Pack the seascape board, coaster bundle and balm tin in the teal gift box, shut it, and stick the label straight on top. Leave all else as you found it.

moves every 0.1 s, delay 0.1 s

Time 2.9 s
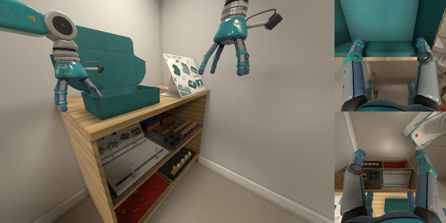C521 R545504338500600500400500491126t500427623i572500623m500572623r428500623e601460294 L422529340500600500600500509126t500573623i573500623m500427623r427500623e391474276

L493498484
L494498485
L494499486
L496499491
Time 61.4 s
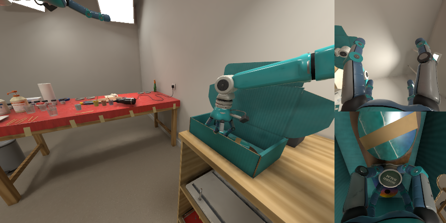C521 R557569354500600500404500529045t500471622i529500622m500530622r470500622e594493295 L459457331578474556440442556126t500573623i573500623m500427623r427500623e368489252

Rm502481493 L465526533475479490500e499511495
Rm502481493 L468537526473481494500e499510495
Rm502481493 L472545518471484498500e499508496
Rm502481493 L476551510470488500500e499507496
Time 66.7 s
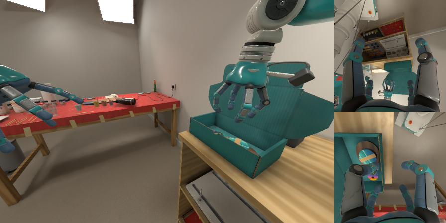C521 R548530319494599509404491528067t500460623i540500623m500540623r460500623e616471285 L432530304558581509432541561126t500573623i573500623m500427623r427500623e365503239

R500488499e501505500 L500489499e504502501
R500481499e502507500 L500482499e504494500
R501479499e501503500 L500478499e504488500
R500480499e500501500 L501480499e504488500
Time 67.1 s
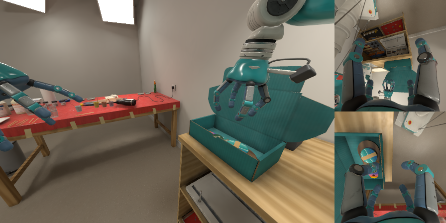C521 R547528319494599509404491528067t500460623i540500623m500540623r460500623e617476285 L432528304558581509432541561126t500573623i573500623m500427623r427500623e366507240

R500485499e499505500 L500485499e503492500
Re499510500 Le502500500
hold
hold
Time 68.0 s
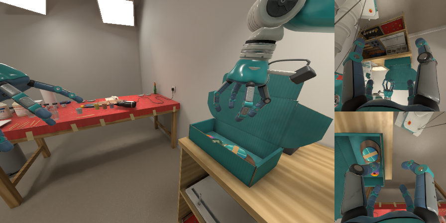C521 R548529319494599509404492528067t500460623i540500623m500540623r460500623e616484285 L432529304558581509432541561126t500573623i573500623m500427623r427500623e367508240

R499499500 L499499500 B511501540
R498499501 B515502552
B518503560
L499500500 B520505564
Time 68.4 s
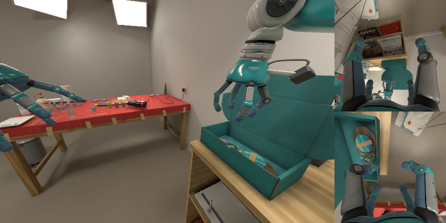C521 R547529319494599510404491528067t500460623i540500623m500540623r460500623e616484285 L432529304557581509432541561126t500573623i573500623m500427623r427500623e367508240

B521507564
R499499499 B521510556
L500498500 B520512545
B517514538
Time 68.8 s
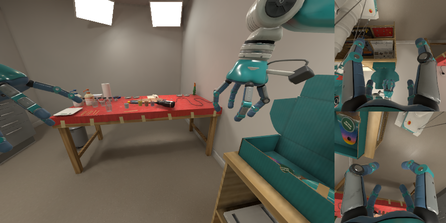C521 R547529319494599509404492528067t500460623i540500623m500540623r460500623e616484285 L432529304558581509432541561126t500573623i573500623m500427623r427500623e367508240

B514516529
B510518516
R501498498 L501499499 B506519502
L502498499 B503520494
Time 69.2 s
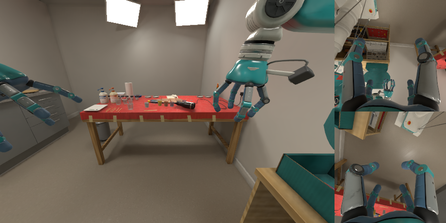C521 R547529319494599509404492528067t500460623i540500623m500540623r460500623e616484285 L432529304558581509432541561126t500573623i573500623m500427623r427500623e367508239

B508520493
B519520495
B531519487
B542518481
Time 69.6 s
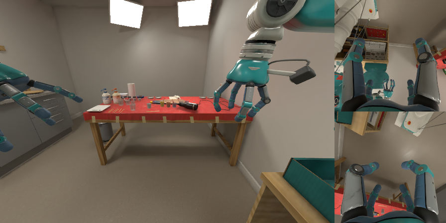C521 R547528319494599510404491528067t500460623i540500623m500540623r460500623e616484287 L432528304557581509432541561126t500573623i573500623m500427623r427500623e367509242

B551517479
R501499500 B559516478
B563515477
L500499501 B565513476
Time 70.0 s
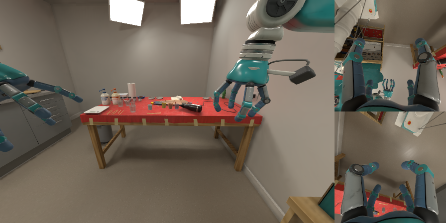C521 R547529319494599510404492528067t500460623i540500623m500540623r460500623e616484285 L432529304557581509432541561126t500573623i573500623m500427623r427500623e367508240

R501499500 B565512476
B561511476
B554510476
B545510475
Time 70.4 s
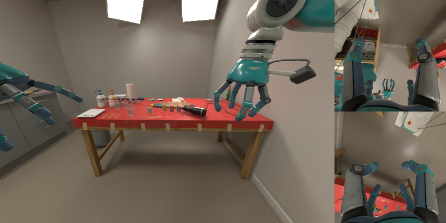C521 R548529319494599509404492528067t500460623i540500623m500540623r460500623e616483288 L432529304558581509432541561126t500573623i573500623m500427623r427500623e367508243

B535509475
B522509475
hold
B503508478
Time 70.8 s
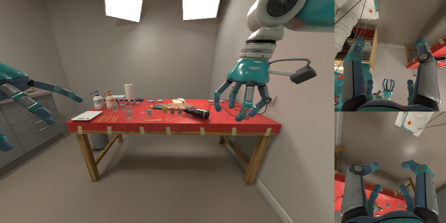C521 R548529319494599509404492528067t500460623i540500623m500540623r460500623e616483284 L432529304558581509432541561126t500573623i573500623m500427623r427500623e367508239

B501507486
R499499500 B500506483
L500500501 B500506477
R501499499 B500505473
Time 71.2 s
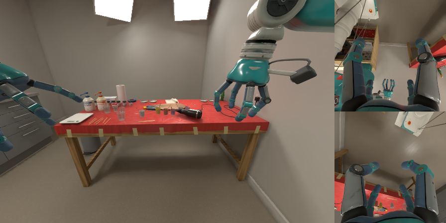C521 R548529319494599509404492528067t500460623i540500623m500540623r460500623e616483285 L432529304558581509432541561126t500573623i573500623m500427623r427500623e367508240

B500504467
B500503461
B500502456
R501499500 L501499501 B500500451
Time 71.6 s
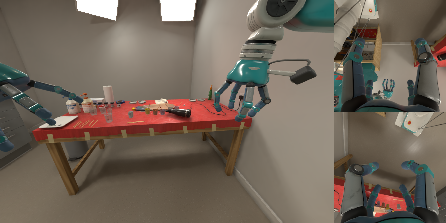C521 R548529319494599510404492528067t500460623i540500623m500540623r460500623e616484285 L432529304558581509432541561126t500573623i573500623m500427623r427500623e367508240

B500499445
B501497441
B501495437
R501499500 L501499500 B501494432
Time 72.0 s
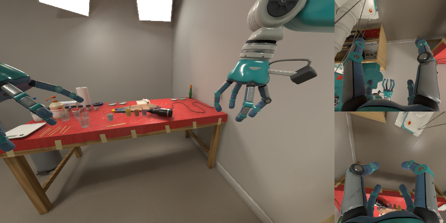C521 R548529319494599510404492528067t500460623i540500623m500540623r460500623e616484285 L433529304558581509432541561126t500573623i573500623m500427623r427500623e367508241

L501499500500501500500 B501492428
B500489426
B500487423
R500499499 B501484420
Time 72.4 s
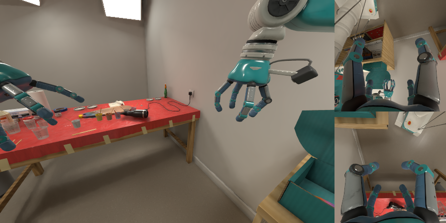C521 R548529319494599509404492528067t500460623i540500623m500540623r460500623e617483285 L433529304558581508433541562126t500573623i573500623m500427623r427500623e368509241

B502482419
B502479421
R500499500 B503477420
B504474421
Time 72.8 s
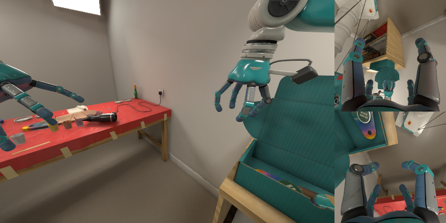C521 R548529319494599509404492528067t500460623i540500623m500540623r460500623e617483285 L433529304558581508433541562126t500573623i573500623m500427623r427500623e367508241

L501499500 B503471427
B502469430
B502466428
B502463431
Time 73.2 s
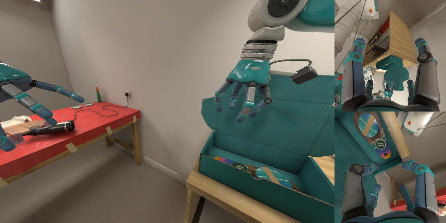C521 R548529319494599509404492528067t500460623i540500623m500540623r460500623e617483285 L433529304558581508433541562126t500573623i573500623m500427623r427500623e368509241

B502461436
B502459441
B501456447
R500499500 B500453451
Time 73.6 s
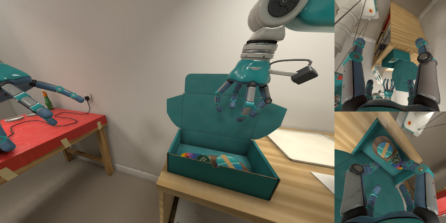C521 R548529319494599509404492528067t500460623i540500623m500540623r460500623e617484285 L433529304558581508433541562126t500573623i573500623m500427623r427500623e368509241

B500450455
B500448458
B500446463
B499444468
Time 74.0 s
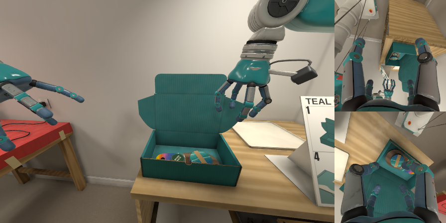C521 R548529319494599509404492528067t500460623i540500623m500540623r460500623e617484285 L433529304558581508433541562126t500573623i573500623m500427623r427500623e368509241

B498442473
B498440476
B498438482
L500499500 B497437489
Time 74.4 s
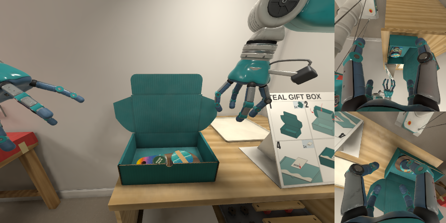C521 R548529319494599510404492528067t500460623i540500623m500540623r460500623e617484285 L433529304558581508433541562126t500573623i573500623m500427623r427500623e368509241

B496436493
B496436487
R500497497 B496436478
B497436480
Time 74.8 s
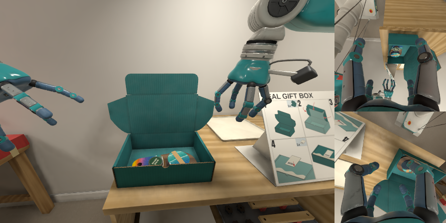C521 R548529319494599509404492528067t500460623i540500623m500540623r460500623e617483285 L433529304558581508433541561126t500573623i573500623m500427623r427500623e368508240

hold
L499499499500499499500
hold
hold
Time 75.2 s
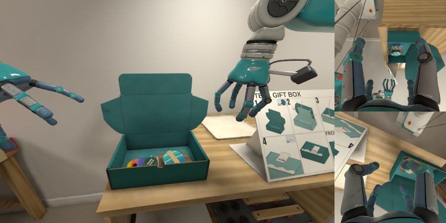C521 R548529319494599509404492528067t500460623i540500623m500540623r460500623e617483284 L433529304558581508433541561126t500573623i573500623m500427623r427500623e368508240

L500499500
hold
hold
hold
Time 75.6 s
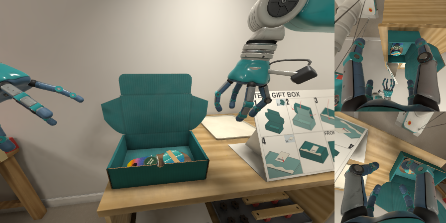C521 R548529319494599509404492528067t500460623i540500623m500540623r460500623e617483284 L433529304558581509433542561126t500573623i573500623m500427623r427500623e367509240

hold
hold
R502491508500494501500t500507500i493500500m500493500r507500500 L508492506501500502500t500492500i492500500m500508500r508500500 B500500501
R503484519500487503500t500501500i498500500m500498500r502500500 L518483514502500504500t500488500i488500500m500512500r512500500
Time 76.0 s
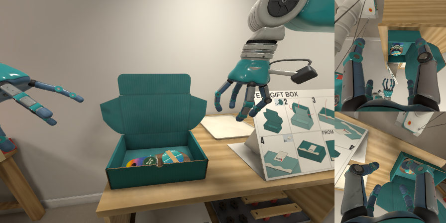C521 R548529319494599509404492528067t500460623i540500623m500540623r460500623e617483285 L433529304558581509433542561126t500573623i573500623m500427623r427500623e367509240

R506480529500479505500t500505500i491500499m500491499r509500499 L531473522503499507500t500489500i489500500m500511500r511500500
R501479534501471507500t500504500i495500500m500495500r505500500 L533466528505497510500t500491499i489500499m500510499r510500499
R499481536502468507500 L534462530506498513500t500494500i489500500m500511500r511500500
R500483533503467508500t500504501i496500501m500496501r504500501 L537458529507498515500t500495500i489500500m500511500r511500500
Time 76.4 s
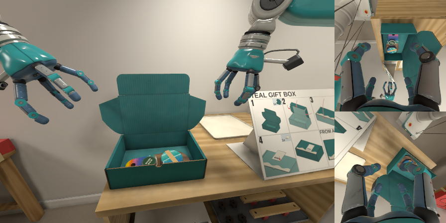C521 R549521330485599506401485499055t500465623i534500623m500533623r466500622e615481286 L443519313549586514428532561106t500560623i559500623m500441623r441500623e375502255

R501489532504467509500t500504500 L541457530507498517500t500495500i488500500m500512500r512500500
R500496533506468510500t500505499i492500498m500492498r508500498 L543459533507498518500t500494500i488500500m500512500r512500500
R495505534507469510500t500502500i498500500m500499500r502500500 L545464536507499517500t500492500i488500500m500512500r512500500
R490513532508471509500 L544472536507499516500t500492500i488500500m500512500r512500500
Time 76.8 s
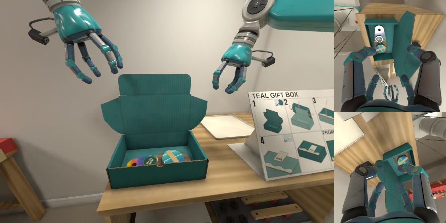C521 R548517346470595500416474452045t500471623i529500623m500529623r471500623e608482290 L460501328526594523421507561085t500553623i546500623m500454623r454500623e395484276

R489516523507477507500m500502501r498500501 L546483536506499515500t500491500i488500500m500512500r512500500
R491516513506485505500 L545495535505499513500t500492500i495500500m500505500r505500500
R495511506503492503500 L534506526504499509500t500488500i495500500m500505500r505500500
L520512516503499506500t500488500i496500500m500504500r504500500
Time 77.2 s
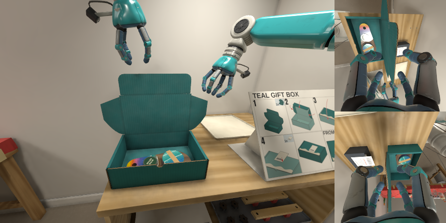C521 R544524356460592497441471424045t500471623i529500623m500529623r471500623e598486294 L479494344505595531421485560062t500542623i533500623m500467623r467500623e424469285

L507509507t500497499i493500498m500507498r507500498
L502502502t500487495i477500491m500523491r523500491
Lt500496499i495500499m500505499r505500499
Lt500486496i485500494m500515494r515500494
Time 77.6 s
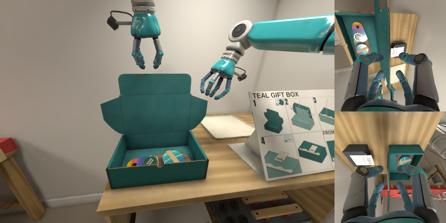C521 R544525357459591496443471423045t500471623i529500623m500529623r471500623e597487295 L484498349499594533422479558043t500532622i524500621m500475621r475500621e433468286

L500500500t500502502i505500504m500496504r496500504
L500507504t500500502i502500503m500498503r498500503
L500514507t500501503i504500504m500496504r496500504
L500520505500500499500i499500502m500501502r501500502
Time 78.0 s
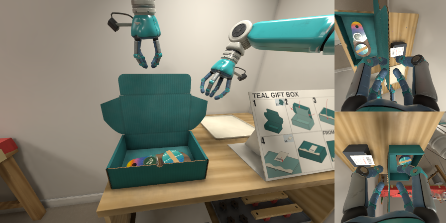C521 R544525357459591496443471423045t500471623i529500623m500529623r471500623e597487295 L484498350499594533422479558029t500525621i518500620m500483620r483500620e434469286

L500522502t500496501i497500501m500503501r503500501
L500520499t500495500i496500500m500504500r504500500
L501515498t500495500i495500500m500505500r505500500
L500508499t500494500i495500500m500505500r505500500
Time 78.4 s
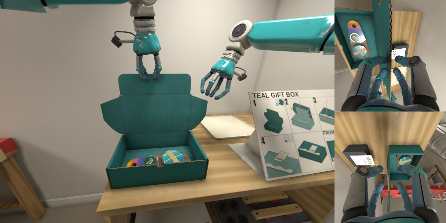C521 R544525357459591496443471423045t500471623i529500623m500529623r471500623e597487295 L484509352500594533422480559027t500522623i518500623m500482623r482500623e433475286

Lt500495500i495500500m500505500r505500500
Lt500495500i495500500m500505500r505500500
Lt500495500i495500500m500506500r505500500
Lt500495500i494500500m500506500r505500500
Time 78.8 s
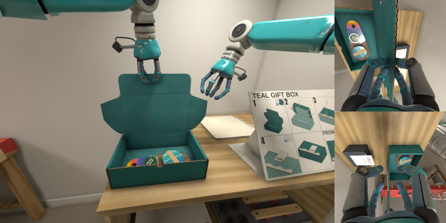C521 R544525357459591496443471423045t500471623i529500623m500529623r471500623e597487295 L484511352500594533422479559016t500516623i514500623m500487623r487500623e433476286

Lt500495500i494500500m500506500
Lt500495500i499500499m500501499r501500499
Lt500496498i493500496m500507496r508500496
Lt500490493i483500489m500517489r518500489
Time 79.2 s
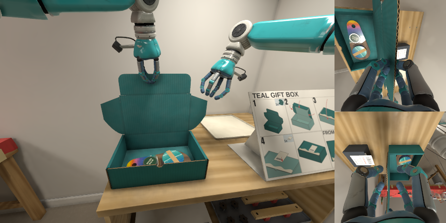C521 R544525357459591496443471423045t500471623i529500623m500529623r471500623e597487295 L484511352500594533422480559008t500512624i510500625m500490625r489500625e433476286

Lt500484489i474500482m500526482r526500482
Lt500483489i473500480m500528480r527500481
Lt500484490i473500481
Lt500485490
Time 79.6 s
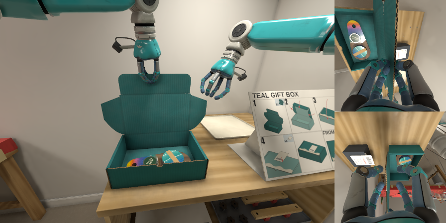C521 R544525357459591496443471423045t500471623i529500623m500529623r471500623e597487295 L484511352500595533422480559004t500509622i509500623m500491623r491500623e433476286

Lm500526481
Lm500527480
hold
L500497499
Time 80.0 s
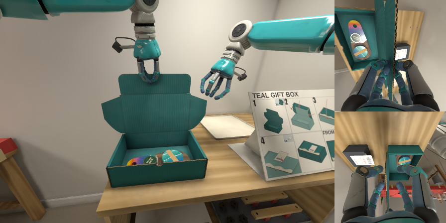C521 R544525357459591496443471423045t500471623i529500623m500529623r471500623e597487295 L484511352500595532422480559004t500509622i508500623m500492623r491500623e433476286

L500496498
hold
L500497499
hold
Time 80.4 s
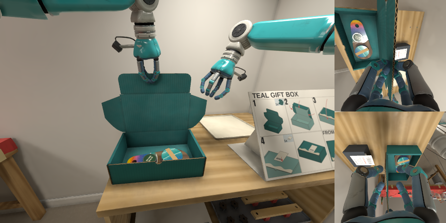C521 R544525357459591496443471423045t500471623i529500623m500529623r471500623e597487295 L484511352500595533422480559004t500509622i508500623m500492623r492500623e433476286

hold
L501498493507500502500
L502500486515500503500i475499481r525499482
R499498498 L501506482522500503500
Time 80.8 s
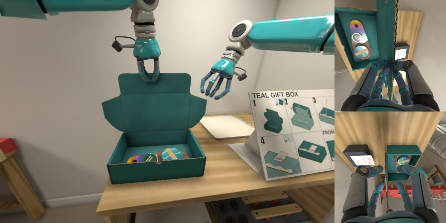C521 R544525357459591496443471423045t500471623i529500623m500529623r471500623e597487295 L484511351499593536422477558004t500509622i508500623m500492623r492500623e431476286

L501511482527499503500
L501514484530499503500
L501518487531500504500i475499482m500526481r525499482
L501521490530500504500
